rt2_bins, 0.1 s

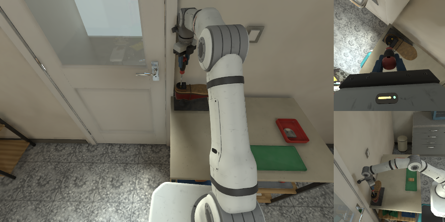R 722 127 344, 4 0 -100, 69 -72 2, 31. Base. Head 5 50. Camera -1 156 820, 64 5 -77, 8 -100 0

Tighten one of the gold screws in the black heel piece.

0 128 129 128 129 129 83 204 128 128 128 128 128
